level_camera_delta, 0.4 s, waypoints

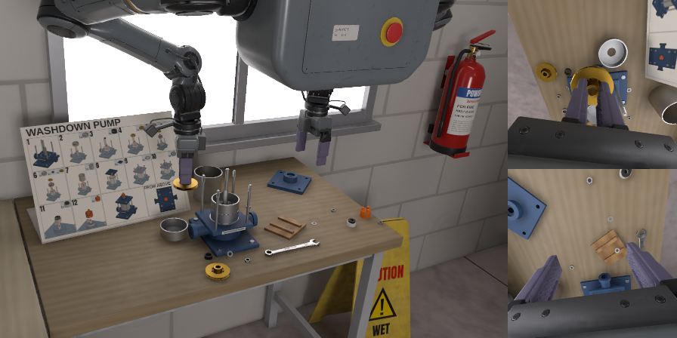R 213 584 1381, 1 100 0, 48 0 -88, 94. L -122 588 1180, 0 100 0, -19 0 98, 17. Base. Camera 1570, 4 42 91, 100 -9 0

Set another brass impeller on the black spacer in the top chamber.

R500500500 L579450549500523500493 B500500500
